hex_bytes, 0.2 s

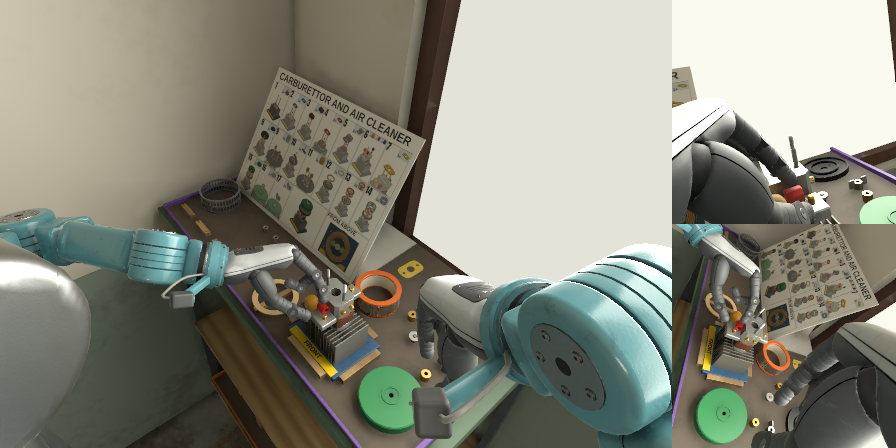R 107 355 219, 0 100 0, -16 0 99, 15, tips 15 26 124, 15 68 125, 6 43 74. L -17 488 399, 66 70 -27, -71 46 -54, 9, tips 15 -30 124, 15 -64 125, 6 -44 74. Base. Camera 620, 2 64 77, 100 -4 0

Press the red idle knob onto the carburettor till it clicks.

800800800800800800D808008008008008008008008008007EB81C813800800800E77800800800800800800800800800800800800
